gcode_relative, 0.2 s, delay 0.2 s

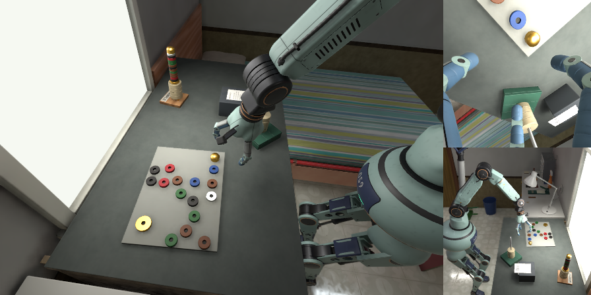R 481 30 129, 18 -23 -96, 46 -84 28, 100, tips 0 -62 147, 48 28 147, -49 28 147. Base. Camera 445 460 573, 12 -66 -74, -97 -24 5

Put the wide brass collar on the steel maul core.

G91 G1 X27.2 Y36.4 Z-2.9 A2.0 B0.1 C2.6 S68.8
M100 (thumb) 0.0 5.0 0.0
M100 (index) -5.8 -3.4 -8.0
M100 (middle) 5.7 -3.0 -8.0
